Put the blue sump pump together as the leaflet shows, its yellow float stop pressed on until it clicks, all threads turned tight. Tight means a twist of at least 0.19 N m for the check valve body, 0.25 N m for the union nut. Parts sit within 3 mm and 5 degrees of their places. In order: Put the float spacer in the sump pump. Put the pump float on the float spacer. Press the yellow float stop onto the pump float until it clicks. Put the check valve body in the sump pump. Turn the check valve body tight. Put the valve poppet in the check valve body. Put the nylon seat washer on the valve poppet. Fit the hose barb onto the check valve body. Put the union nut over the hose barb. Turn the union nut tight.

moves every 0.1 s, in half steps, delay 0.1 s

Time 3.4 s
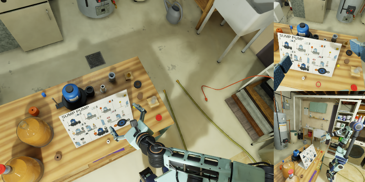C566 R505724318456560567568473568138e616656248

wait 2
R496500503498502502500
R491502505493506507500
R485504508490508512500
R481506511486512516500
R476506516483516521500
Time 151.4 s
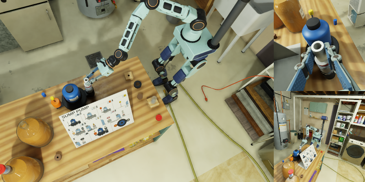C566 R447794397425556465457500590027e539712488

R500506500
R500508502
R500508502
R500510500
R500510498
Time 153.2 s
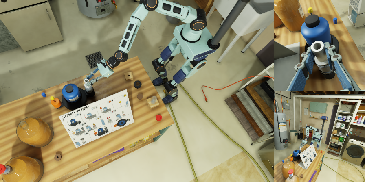C566 R447797397425556465457500590028e538715488

R500500500
hold
hold
hold
R524470513500500500504
R550446527500500500518
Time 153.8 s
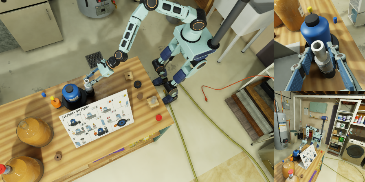C566 R447798398425556465457500590040e538715488

R572454548
R580486563502500498522
R581510569
R581524569502502498517
R576544564
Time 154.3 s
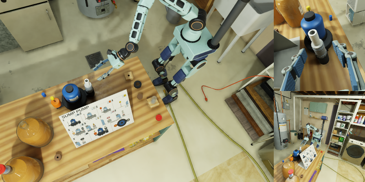C566 R466791411425557465457500590074e545701503

R569562557502500498500
R562576552501500496500
R560584550501502496504
R555586545501502496500
R553588543
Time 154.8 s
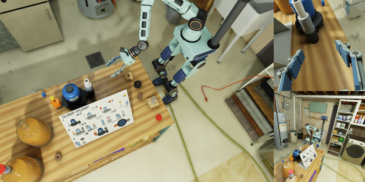C566 R484807426426559466458500591084e544709516

R546578538502500498500
R539568531
R527548520
R516530514
R507512507
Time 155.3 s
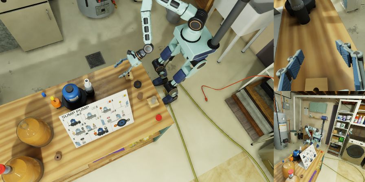C566 R495827435427560467459500591084e541725522

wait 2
R500500500
hold
B500499501
B500497503
B500496505
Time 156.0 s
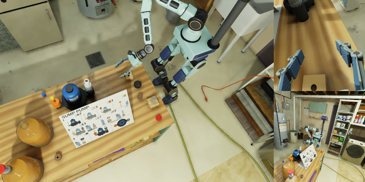C566 R496828436427560467459500591084e541726523

B500494507
B500492509
B500490512
B500488514
B500486516
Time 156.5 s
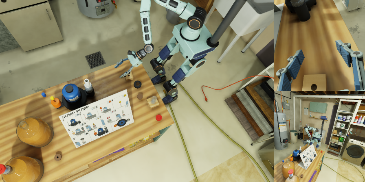C566 R497828436428560465456500590084e538726524

B499485517
B499483519
B500481521
B500480523
B500479525
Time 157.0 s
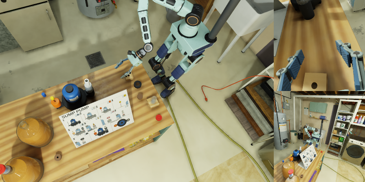C566 R497828435431560460450500587084e533726525

B500477527
B500475529
B500474530
B500472531
B500471533
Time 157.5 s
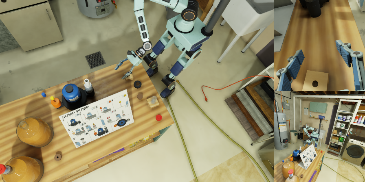C566 R499828433435560453441500581084e525726526

B500470535
B500469536
B500467538
B501466539
B501465540
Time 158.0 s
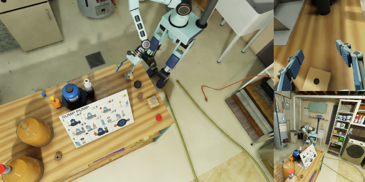C566 R501828431442560445431500572084e514726527

B500464541
B500463542
B500463543
B501462544
B501462545
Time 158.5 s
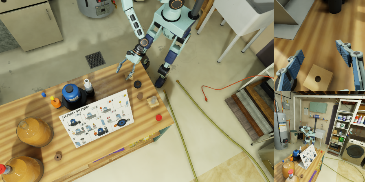C566 R503828429452560436420500560084e501726526

B501461545
B500461545
B500460546
B501459547
B501459547
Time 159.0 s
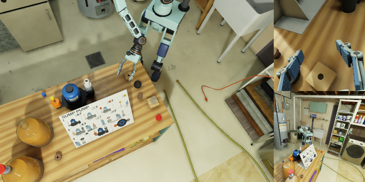C566 R507828427463560429411500546084e488726522

B501459547
B500460546
B500459547
B501459547
B501460547
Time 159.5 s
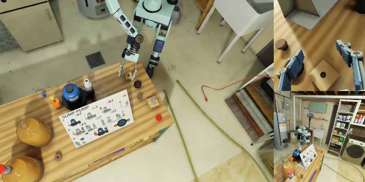C566 R510828426476560424404500529084e474726516

B501460547
B500460546
B500461544
B500461545
B501462544
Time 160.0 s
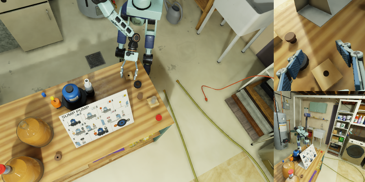C566 R514828425490560421401500512084e463726508

B501462544
B500463542
B500464541
B500465540
B501466539
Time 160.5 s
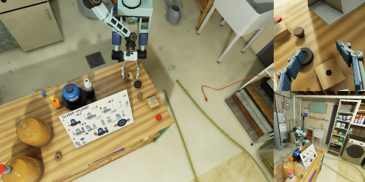C566 R517828425503560420400500496084e453726499

B500466539
B500468537
B500469536
B500470534
B500471533
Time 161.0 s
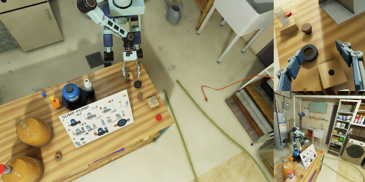C566 R520828426515560421402500481084e446726489

B500473531
B500475530
B500476528
B500478526
B500479524
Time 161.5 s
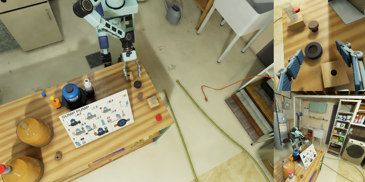C566 R522828426524560424405500470084e442726481

B500481522
B500482520
B500484518
B500485516
B500487515
